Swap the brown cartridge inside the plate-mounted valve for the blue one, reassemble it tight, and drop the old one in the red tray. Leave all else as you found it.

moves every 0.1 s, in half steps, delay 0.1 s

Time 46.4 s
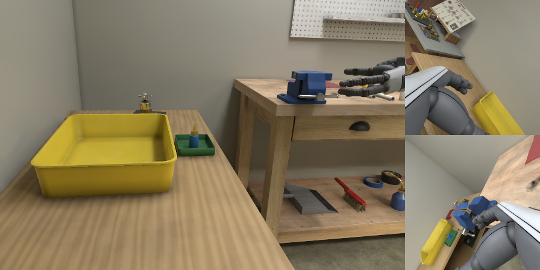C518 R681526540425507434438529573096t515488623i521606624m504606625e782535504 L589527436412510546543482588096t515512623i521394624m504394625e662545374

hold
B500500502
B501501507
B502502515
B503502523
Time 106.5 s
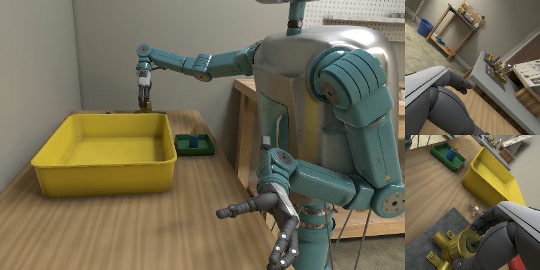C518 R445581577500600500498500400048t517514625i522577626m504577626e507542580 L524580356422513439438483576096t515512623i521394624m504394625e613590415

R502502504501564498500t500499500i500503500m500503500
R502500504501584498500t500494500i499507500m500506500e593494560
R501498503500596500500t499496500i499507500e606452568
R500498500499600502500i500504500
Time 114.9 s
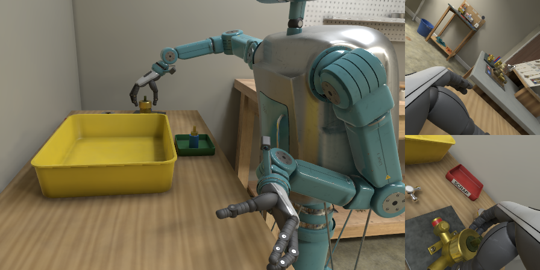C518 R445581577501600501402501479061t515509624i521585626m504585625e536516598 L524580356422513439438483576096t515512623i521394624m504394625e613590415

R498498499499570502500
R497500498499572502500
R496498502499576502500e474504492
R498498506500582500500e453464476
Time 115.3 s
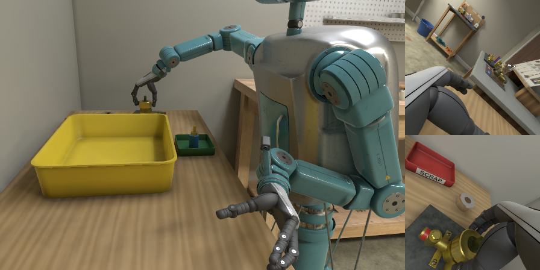C518 R445581577501600500404501529061t515509624i521585626m504585625e534511596 L524580356422513439438483576096t515512623i521394624m504394625e613590415

R497498501502584501500
R497500498502594501500
R497502501499602502500
R500502500499606502500
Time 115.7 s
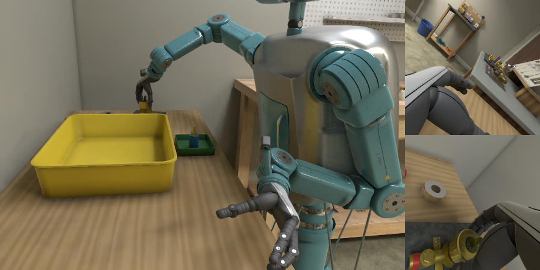C518 R444580577501600500442500581061t515509624i521585626m504585625e521502588 L524580356422513439438483576096t515512623i521394624m504394625e613590415

R502500501500608500500
R499500502500608500500
R499500502500608500500
R499500502500608500500
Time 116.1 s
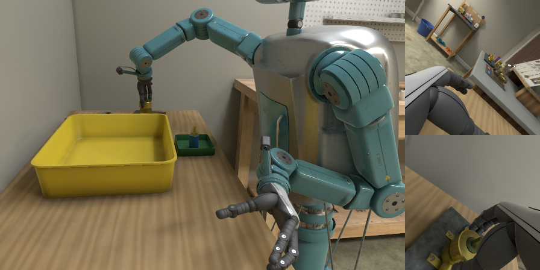C518 R444581577500600500517500599061t515509624i521585626m504585625e504499574 L524580356422513439438483576096t515512623i521394624m504394625e613590415

R502500501500606500500
R502500501500606500500
R501500503500600500500
R499500502500562500500
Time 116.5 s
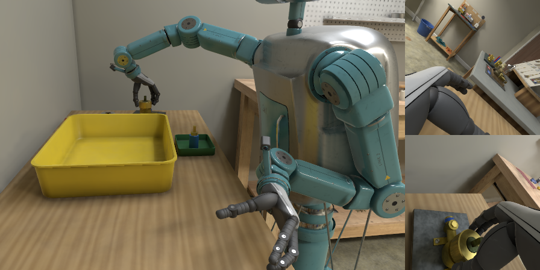C518 R445581578500600500582500558061t515509624i521585626m504585625e492507563 L524580356422513439438483576096t515512623i521394624m504394625e613590415

R500500500500522500500
R500498500
hold
hold
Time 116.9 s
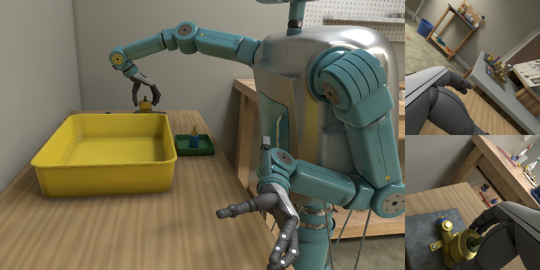C518 R444581578500600500591500542061t515509624i521585626m504585625e489512559 L524580356422513439438483576096t515512623i521394624m504394625e613590415

Rt500503500i500498500m500497500
Rt500505500i500496500m500495500
Ri500496500m500495500
Rt500504500i500495500m500495500
Rt500504500i500495500m500495500
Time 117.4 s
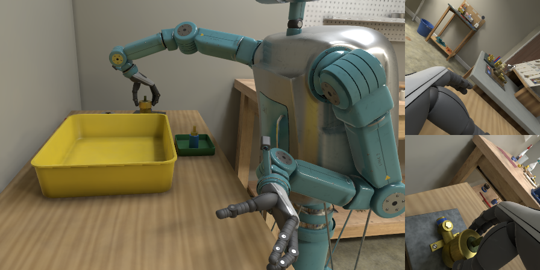C518 R444581578500600500591500542053t516513625i521581626m505580626e489512559 L524580356422513439438483576096t515512623i521394624m504394625e613590415

Rt500504500i500495500m500495500
Rt499500500i500499500m500499500
Rt500510499i500494499m500497499
Rt501520497i500488498m500494498
Rt502527494i500483496m500491497
R500500500500498500500
R500500500500478500500t501527494i499482497m500489498
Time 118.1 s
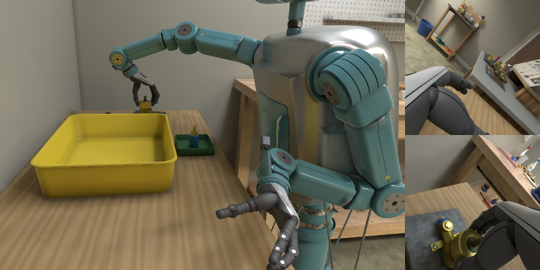C518 R444581578500600500591500542045t516516624i521577625m504577625e489512559 L524580356422513439438483576096t515512623i521394624m504394625e613590415

R500498500500452500500
R500498500500422500500
R498498499500400500500i500482496
R498498499500392500500
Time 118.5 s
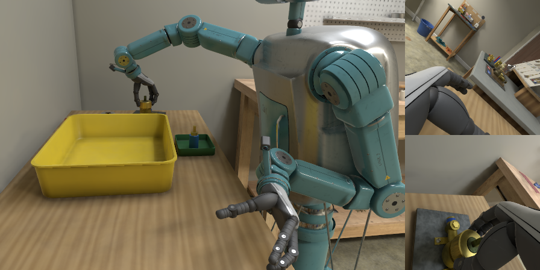C518 R444581578500600500566500576045t516516625i521576626m504576626e493506563 L524580356422513439438483576096t515512623i521394624m504394625e613590415

R501498498500390500500
R501498498500388500500
R501498498500388500500
R503498499500390500500
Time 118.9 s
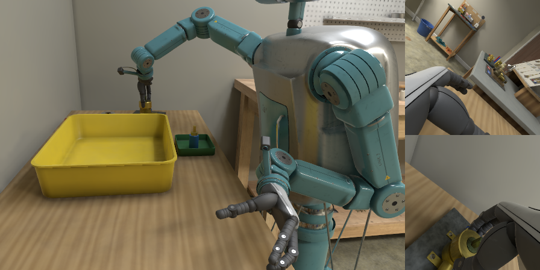C518 R444580577500600500490500599045t516516625i522576625m504576626e504498574 L524580356422513439438483576096t515512623i521394624m504394625e613590415

R503498499500390500500
R502498501500394500500
R503496502498398499500
R504498501498404499500e579562548
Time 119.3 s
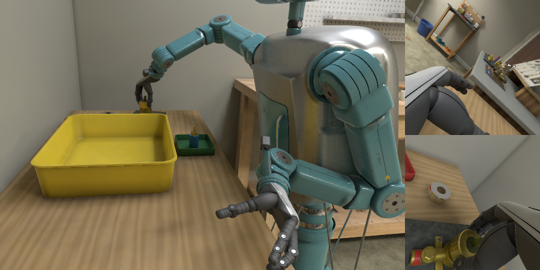C518 R444580577500600500422500563045t516516625i522576625m504576626e523503590 L524580356422513439438483577096t515512623i521394624m504394625e613590415

R503498499500410500500e554522524
R503498499500416500500
R503498502500424500500
R502496504498432499500
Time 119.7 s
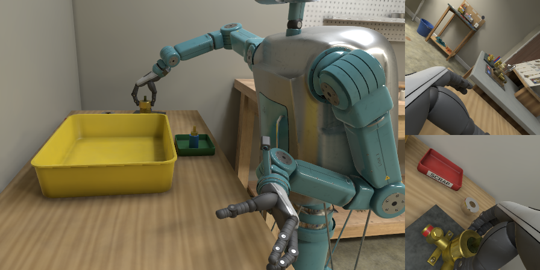C518 R445580576500600501400500502045t515516625i522576625m504577626e534509596 L524580356422513439438483577096t515512623i521394624m504394625e613590415

R501496506498434499500
R501496506500426500500
R501496506502418501500
R501496506500414500500
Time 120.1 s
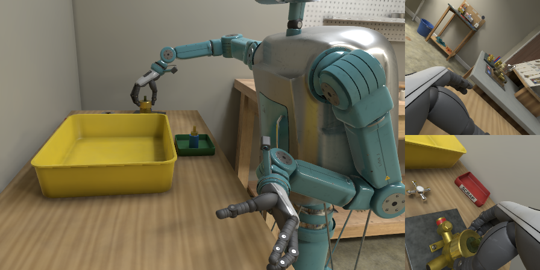C518 R445580577500600500412500452045t516516625i522576625m504577626e536519598 L524580356422513439438483576096t515512623i521394624m504394625e613590415

R503496507501408498500
R501496506503402499500
R501498506503398499500
R501496506501400498500
